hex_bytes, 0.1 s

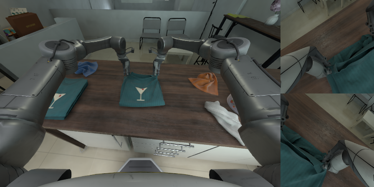R 119 465 611, -6 88 -48, -3 48 88, 1, tips 17 41 135, 26 55 136, 8 60 135, -11 52 131. L -102 466 616, 5 88 -48, -7 -48 -88, 0, tips 18 -44 134, 27 -57 137, 6 -58 132, -11 -52 131. Base. Head 0 49. Camera 1377, 0 75 66, 100 0 0

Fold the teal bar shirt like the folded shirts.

8008097FC800800800FFF8008008008008008008008008008008008008037F37FD800800800FF6800800800800800800800800800800800800800800800800800
